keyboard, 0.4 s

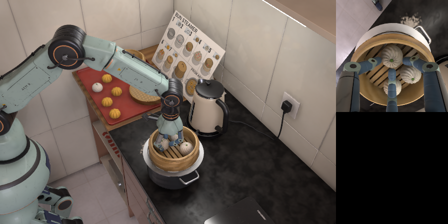R 0 1014 863, -5 100 1, 70 3 72, 37, tips 0 -35 146, 30 18 146, -8 5 141. Base. Camera 1159, 0 70 71, 100 0 0

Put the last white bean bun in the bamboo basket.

> a3 r30 w4 l1 thumb 0 0 -1 index 1 0 0
